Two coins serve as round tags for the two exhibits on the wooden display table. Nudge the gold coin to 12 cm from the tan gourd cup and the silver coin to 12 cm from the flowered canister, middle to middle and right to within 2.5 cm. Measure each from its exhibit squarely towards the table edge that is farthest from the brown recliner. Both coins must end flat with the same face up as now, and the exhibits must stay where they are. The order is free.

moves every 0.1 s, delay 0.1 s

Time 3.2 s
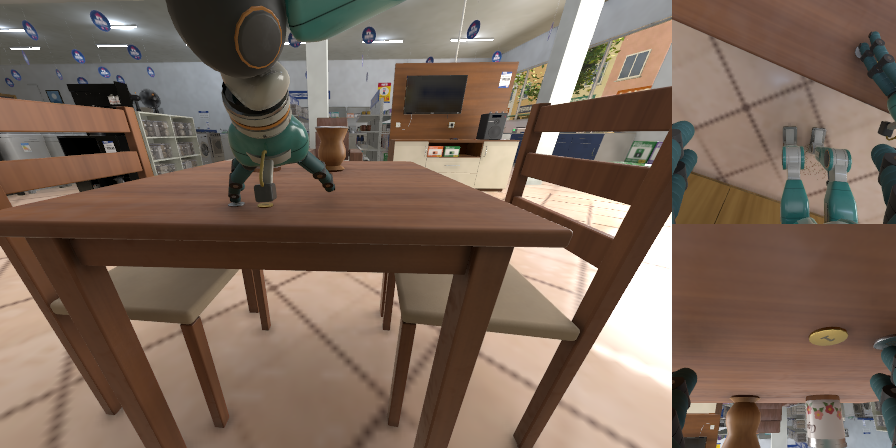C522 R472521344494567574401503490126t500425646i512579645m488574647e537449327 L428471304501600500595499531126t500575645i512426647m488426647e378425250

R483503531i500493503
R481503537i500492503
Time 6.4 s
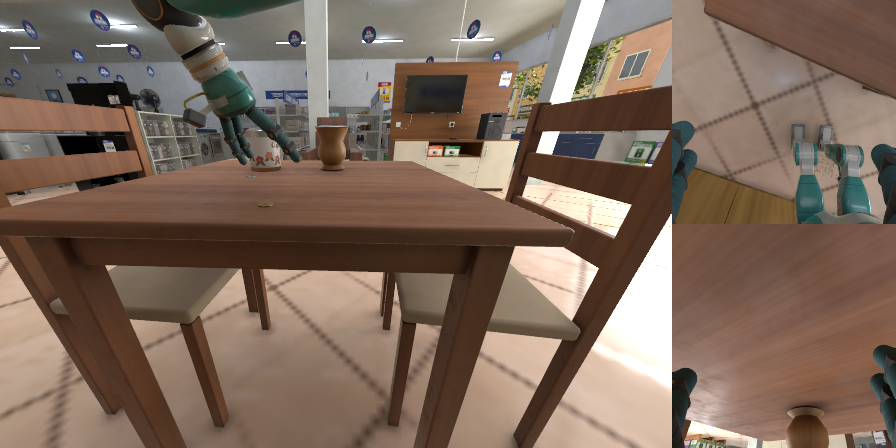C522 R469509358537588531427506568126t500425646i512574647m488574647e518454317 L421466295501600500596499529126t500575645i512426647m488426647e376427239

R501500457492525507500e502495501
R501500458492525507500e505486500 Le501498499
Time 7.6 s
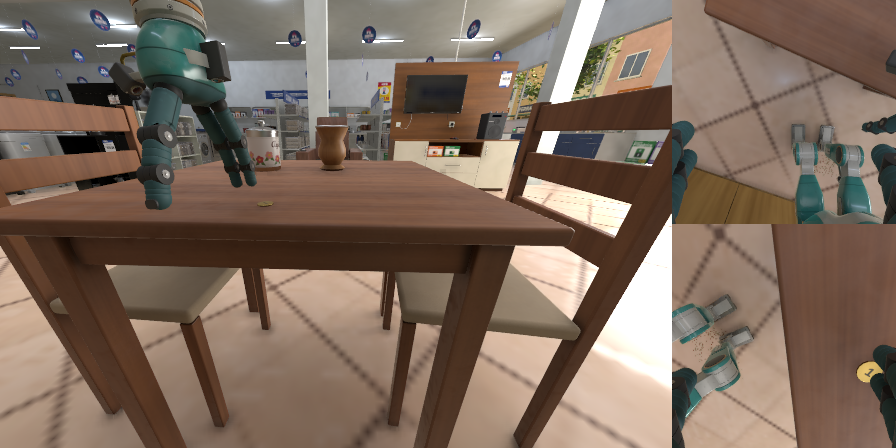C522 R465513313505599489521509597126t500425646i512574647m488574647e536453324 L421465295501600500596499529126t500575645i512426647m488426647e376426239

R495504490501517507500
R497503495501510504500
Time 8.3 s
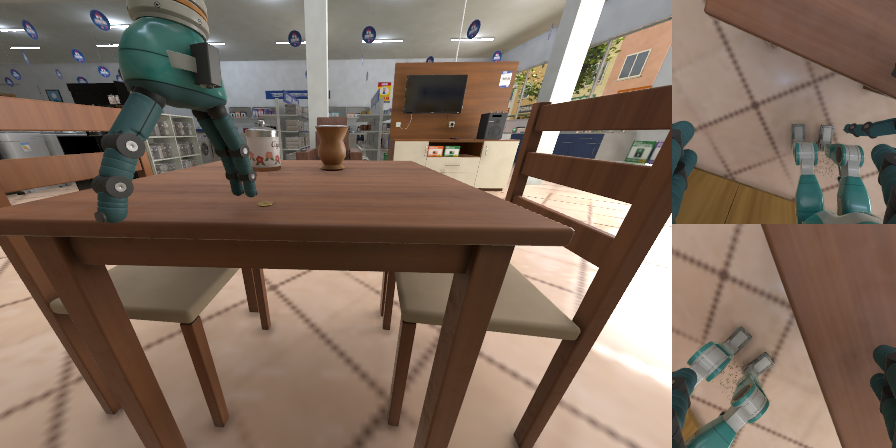C522 R463514310497599490537510592126t500425646i512574647m488574647e539454325 L421465295501600500596499529126t500575645i512426647m488426647e376426239

R506515498500500501500
R505517499
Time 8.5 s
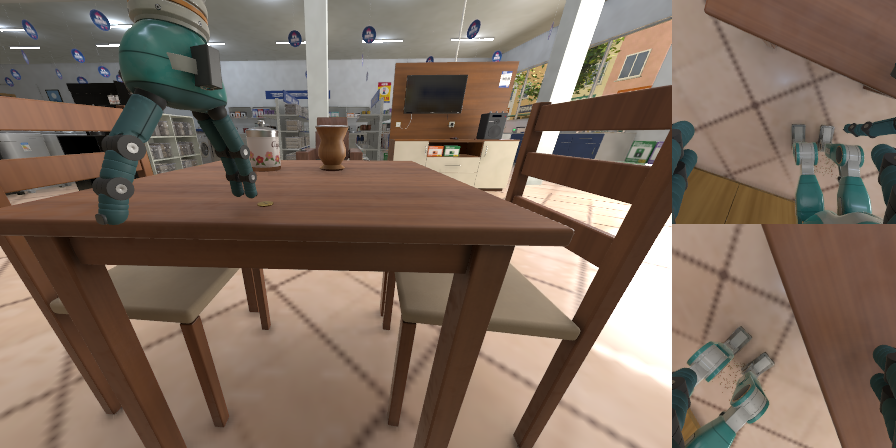C522 R465518310496599490537510593126t500425646i512574647m488574647e540456325 L421465295501600500596499529126t500575645i512426647m488426647e376426239

R503514502
R503509507
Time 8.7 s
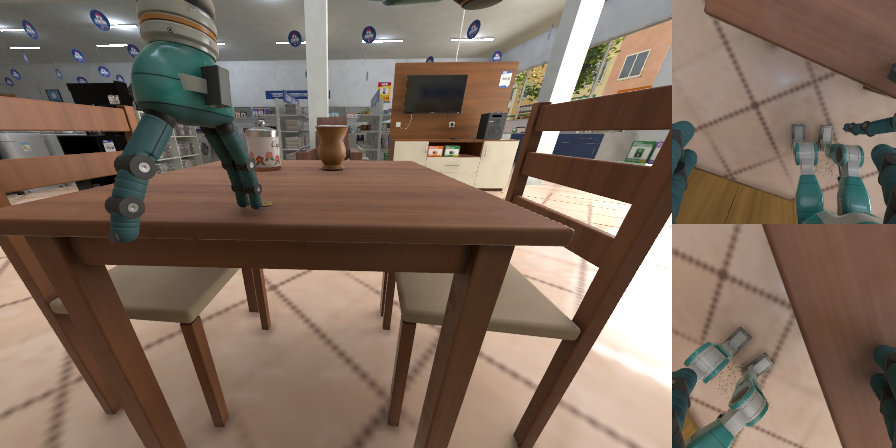C522 R465520310496599490537510592126t500425646i512574647m488574647e541457325 L422465295501600500596499529126t500575645i512426647m488426647e376426239

R505507513
R509505523i500501500
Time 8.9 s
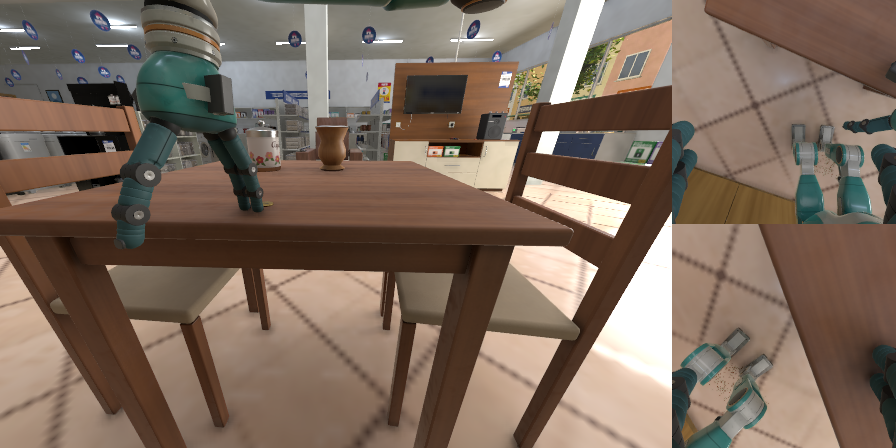C522 R466520312496600492537509593126t500425646i512573647m488573647e542457326 L421465295501600501596499529126t500575645i512426647m488426647e376426239

R512503530
R514502537498500500500m500502500
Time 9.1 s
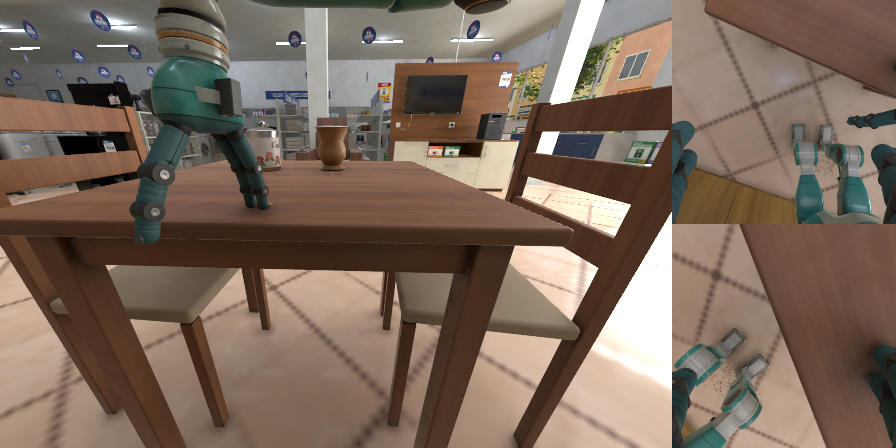C522 R468520317496600492537508593126t500425646i512574647m488573647e544457326 L422466295501600500596499529126t500575645i512426647m488426647e376426239

R516502542
R517502544
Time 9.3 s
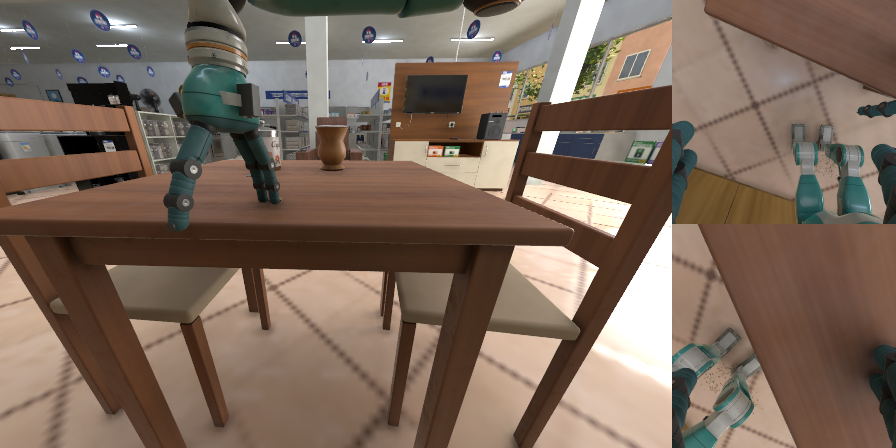C522 R471520326497600492537509593126t500425646i512574647m488574647e547458326 L421465295501600500596499529126t500575645i512426647m488426647e376426239

R518503545m500501499
R517503545500500500500i500501499
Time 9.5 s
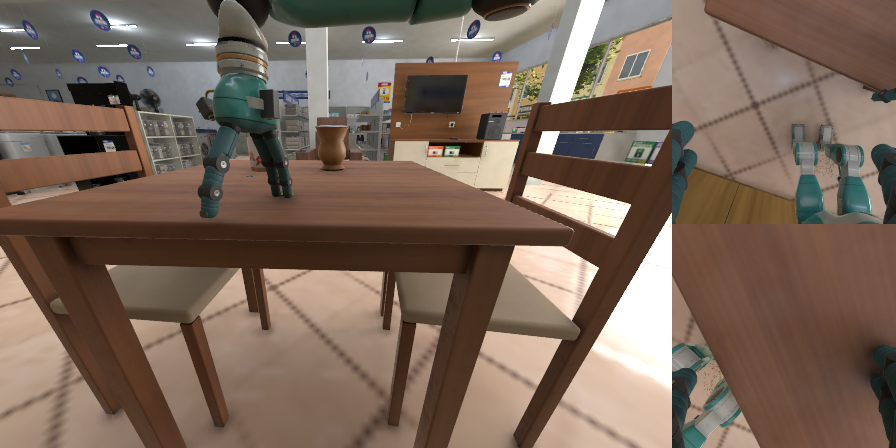C522 R474520333497600491537509593126t500425646i512573647m488574647e550459327 L422465295501600500596499529126t500575645i512426647m488426647e376426239

R517503545
R517502545
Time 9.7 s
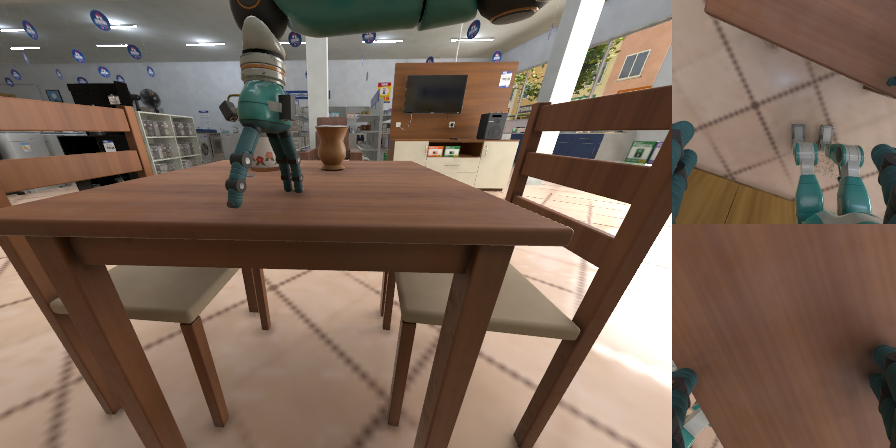C522 R479520345497600492537509593126t500425646i512573647m488574647e551460327 L421465295501600500596499529126t500575645i512426647m488426647e376426239

R518502545i500502499
R517502545500500500500
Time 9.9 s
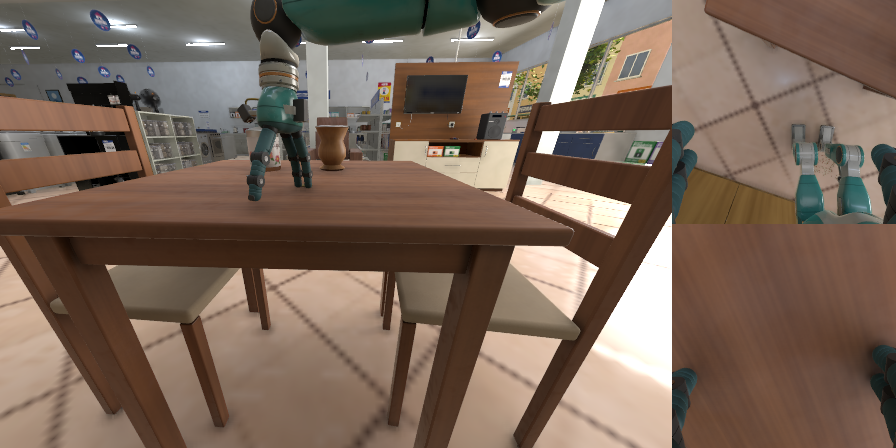C522 R482520352497600492537509593126t500425646i512573646m488574646e551460327 L422465295501600500596499529126t500575645i512426647m488426647e376426239

R517502544
R515502540
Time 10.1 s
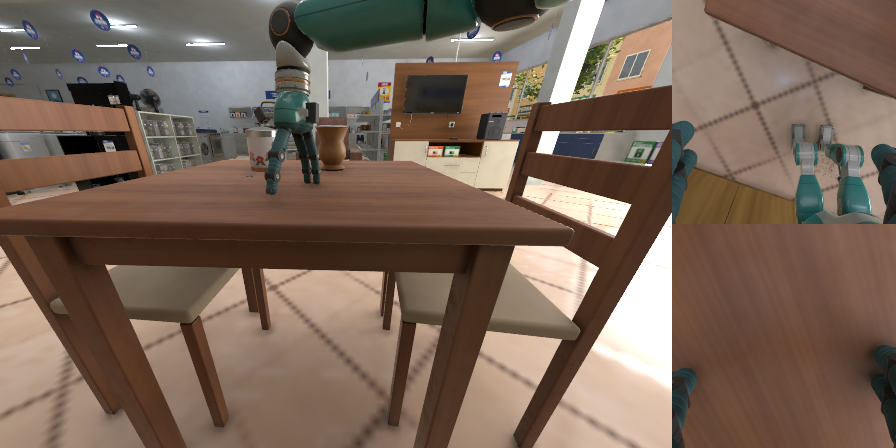C522 R486521363497600492537509593126t500425646i512574646m488574646e550461327 L421465295501600500596499529126t500575645i512426647m488426647e376426239

R514502536i500501500
R511502527501500500500
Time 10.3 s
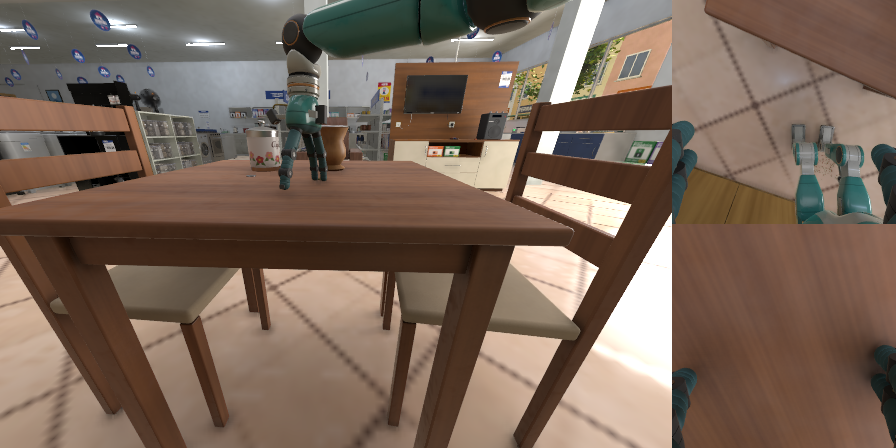C522 R489521370497600492537509593126t500425646i512574646m488574646e547462326 L422465295501600500596499529126t500575645i512426647m488426647e376426239

R508501519
R504494510
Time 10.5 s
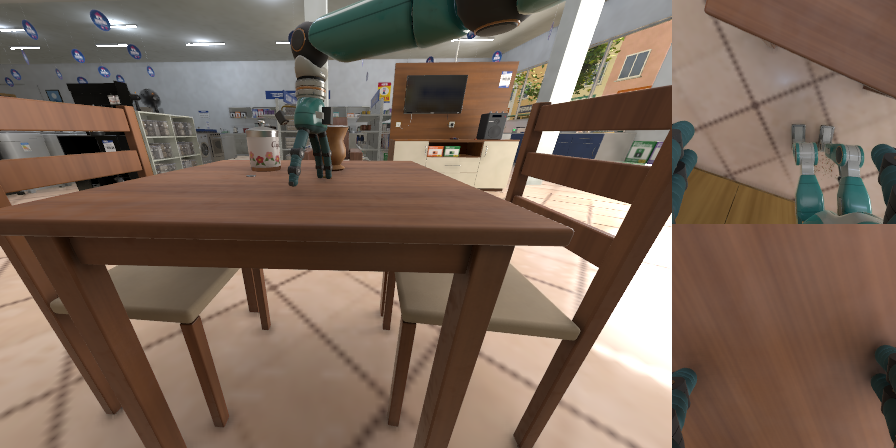C522 R491521374497600492537508593126t500425645i512575646m488574646e545462326 L421465295501600500596499529126t500575645i512426647m488426647e376426239

R500487502
R499488498i500499500
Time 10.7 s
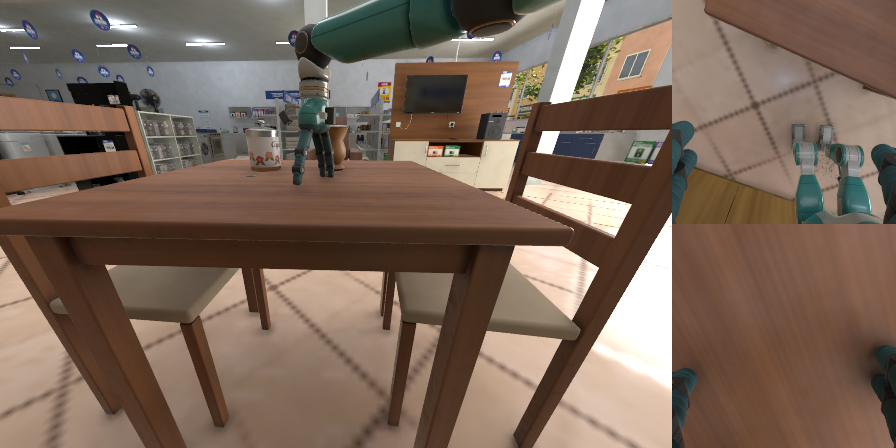C522 R491518375497600492537508593126t500425645i512575646m488574646e545461326 L421465295501600500596499529126t500575645i512426647m488426647e376426239

Rm500500501
hold
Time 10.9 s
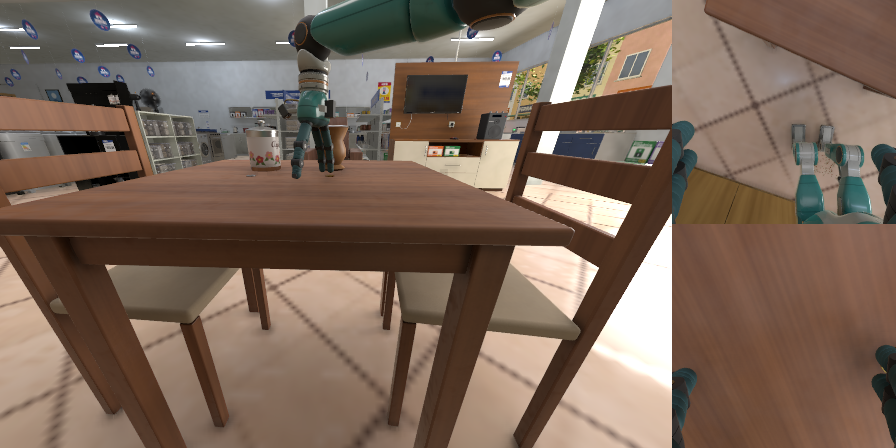C522 R491517375497600492537508593126t500425645i512574646m488575646e545460326 L422465295501600500596499529126t500575645i512426647m488426647e376426239

hold
R504493492500497500500m500499500
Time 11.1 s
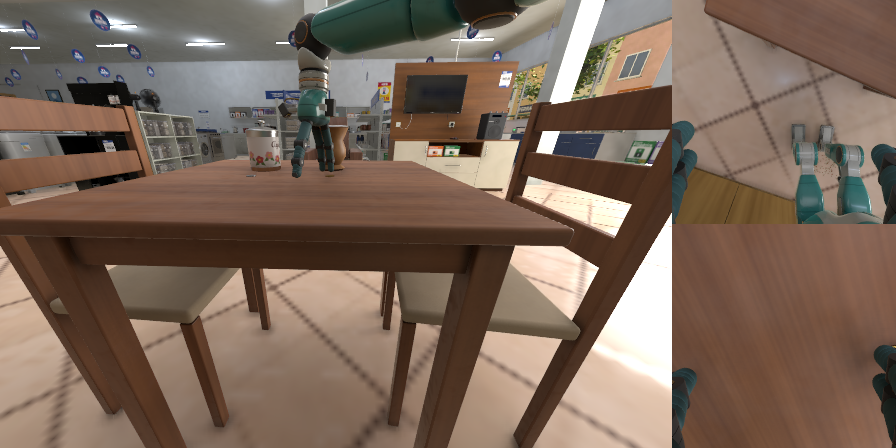C522 R491517375497600492537508593126t500425645i512574646m488575647e545460326 L421465295501600500596499529126t500575645i512426647m488426647e376426239

R510486484500494500500
R517479477500493500500
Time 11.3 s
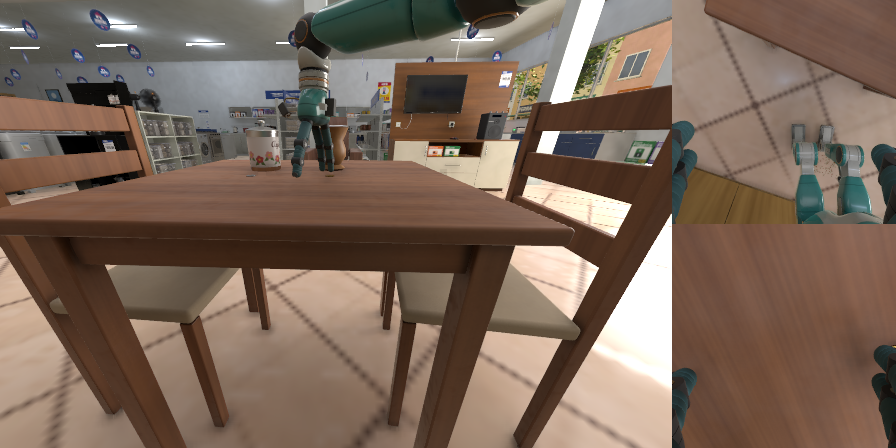C522 R492515373497600492534508594126t500425645i512574646m488574647e550459326 L421466295501600500596499529126t500575645i512426647m488426647e376426239

R521476471499492500500
R524474467499491500500e540483497
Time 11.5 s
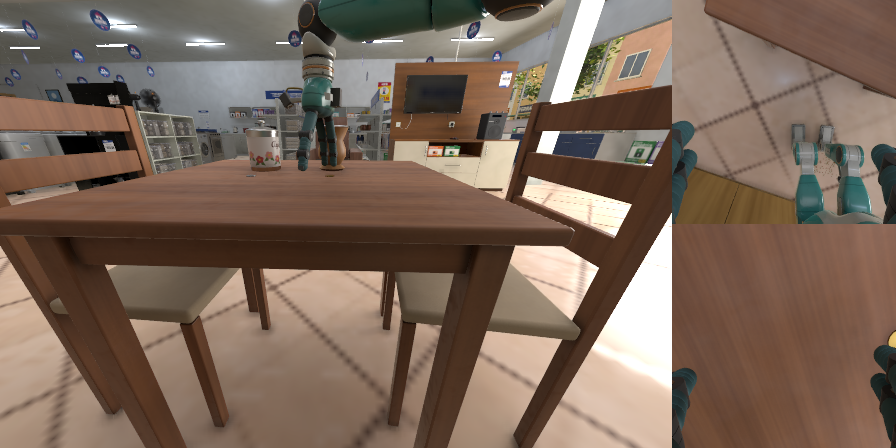C522 R497509366498600493527508596126t500425645i512574646m488574647e559456326 L421465295501600500596499529126t500575645i512426647m488426647e376426239

R524474466500490500500
R523475467500490500500
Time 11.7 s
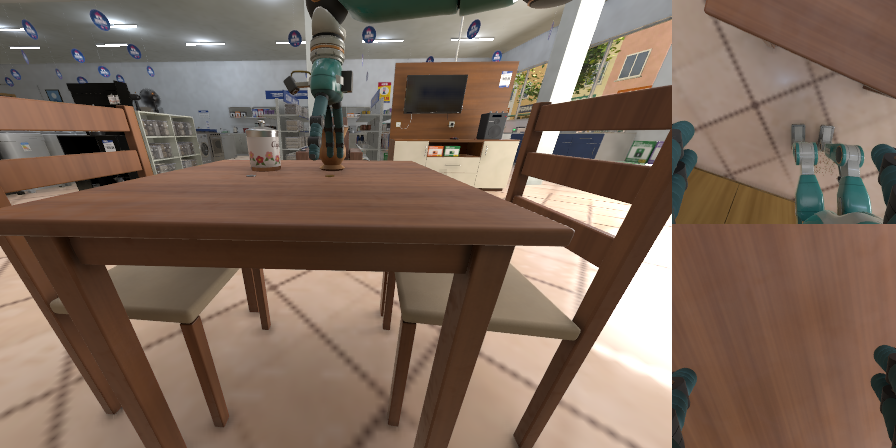C522 R501505360498600493522507597126t500425645i512574646m488574647e568452325 L421465295501600500596499529126t500575645i512426647m488426647e376426239

R522477470499491499500
R517481477499493499500
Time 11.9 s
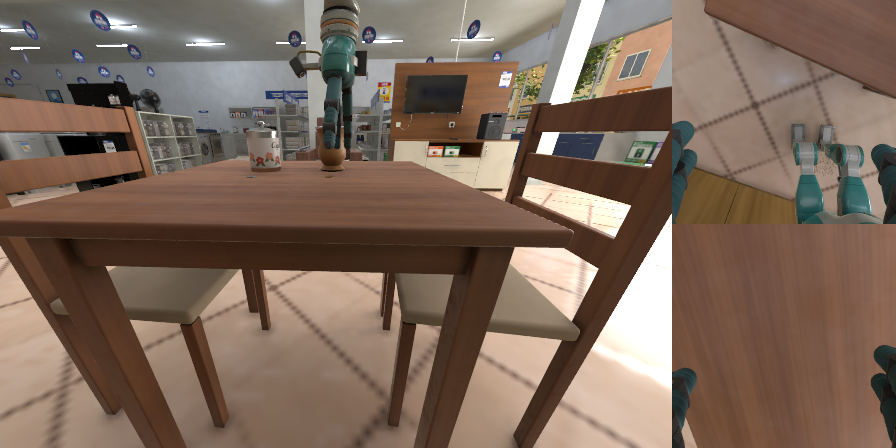C523 R500500353499600493512507599126t500425645i512574646m488574647e567451326 L415467296501600500595499531126t500575645i512426647m488426647e371427238

R513486484499494500500
R507493491
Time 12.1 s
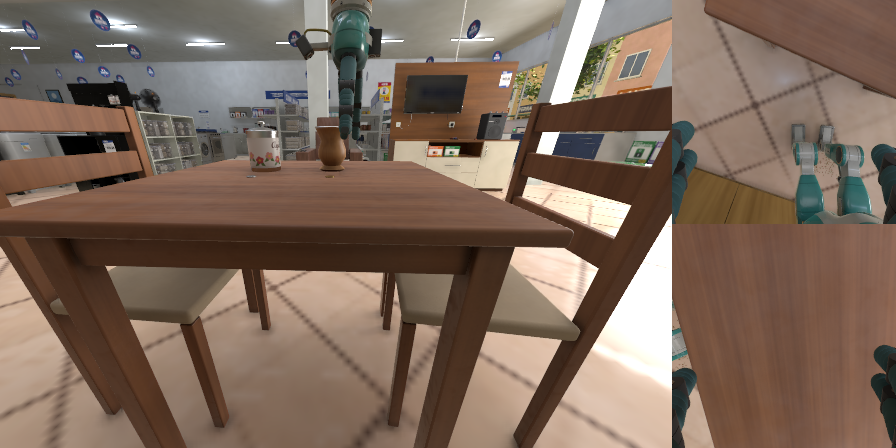C523 R502497350499600493508507599126t500425645i512574646m488574647e571450325 L415467296501600500595499531126t500575645i512426647m488426647e371427238

hold
R500500500
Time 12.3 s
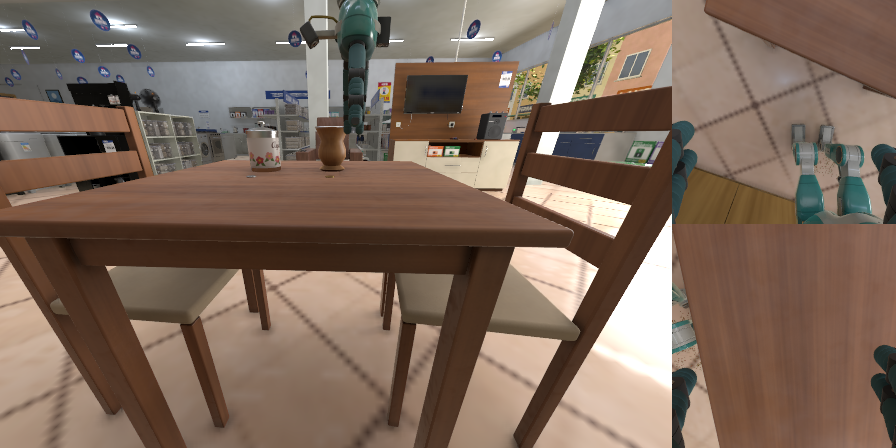C523 R504496349499600493506507600126t500425645i512574646m488574647e572450325 L415467296501600500595499531126t500575645i512426647m488426647e371427238

hold
hold
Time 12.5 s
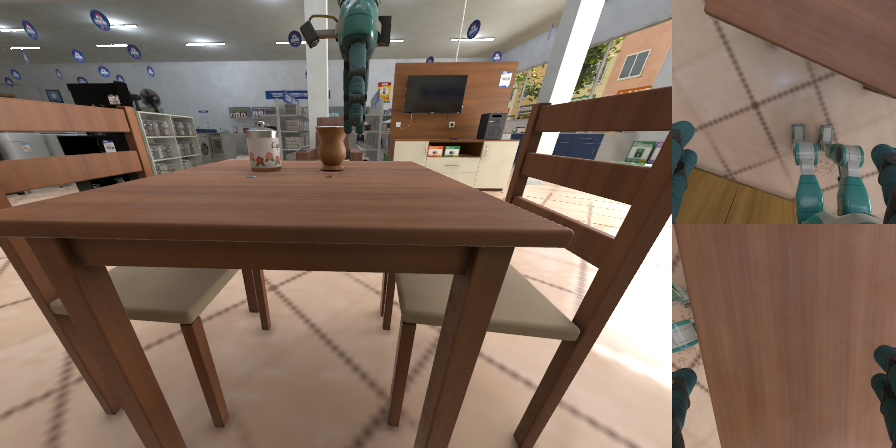C523 R504496349499600493506507600126t500425645i512574646m488574647e572450325 L415467296501600500595499531126t500575645i512426647m488426647e371427238

hold
hold
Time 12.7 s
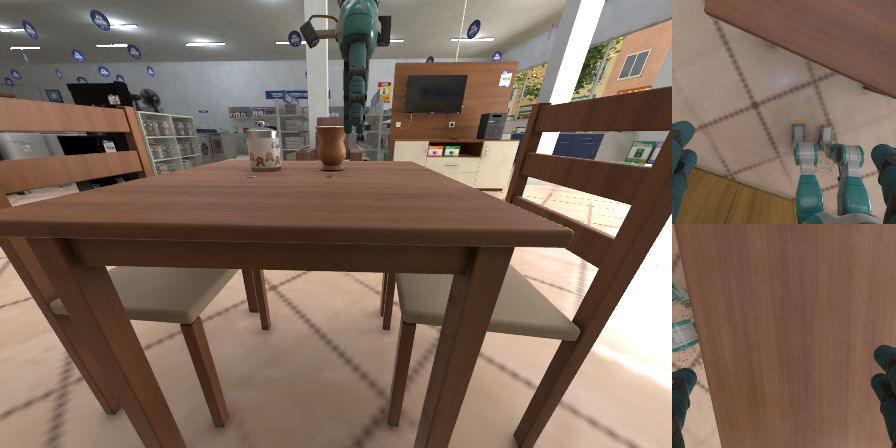C523 R504496349499600493506507600126t500425645i512574646m488574647e571450325 L415467296501600500595499531126t500575645i512426647m488426647e371427238

hold
hold
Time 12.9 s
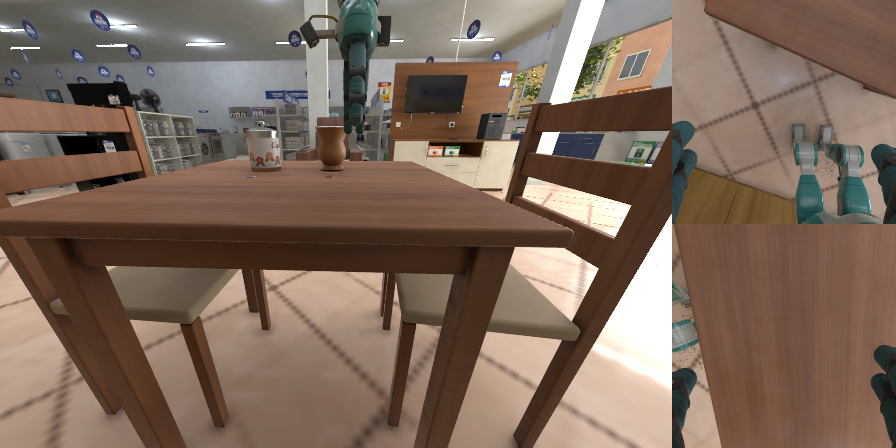C523 R504496349499600493506507600126t500425645i512574646m488574647e571450325 L415467296501600500595499531126t500575645i512426647m488426647e371427238

hold
hold
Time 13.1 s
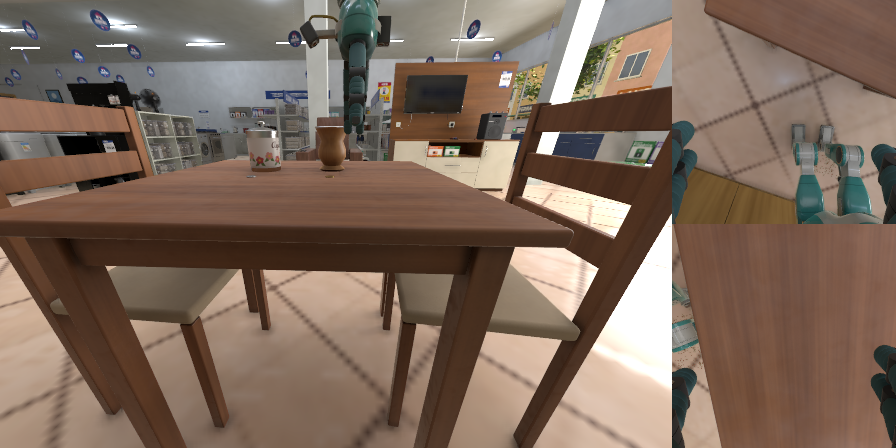C523 R504496349499600493507507600126t500425645i512574646m488574647e571450325 L415467296501600500595499531126t500575645i512426647m488426647e371427238

hold
hold
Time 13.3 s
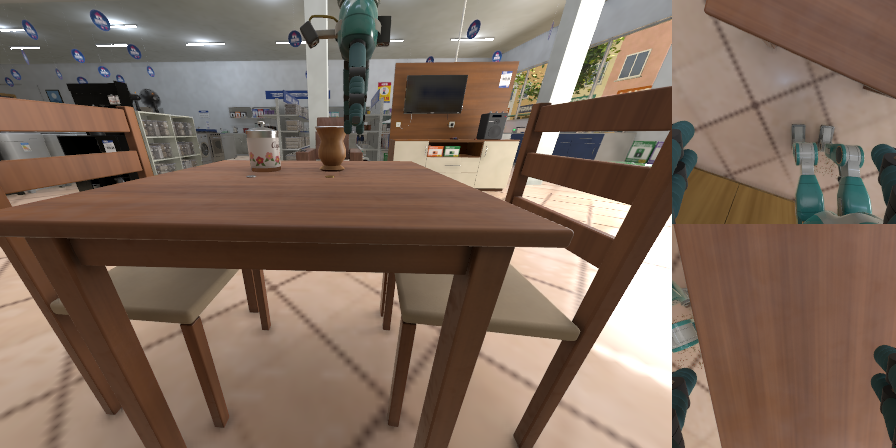C523 R503496349499600493507507600126t500425645i512574646m488574647e571450325 L415467296501600500595499531126t500575645i512426647m488426647e371427238

done
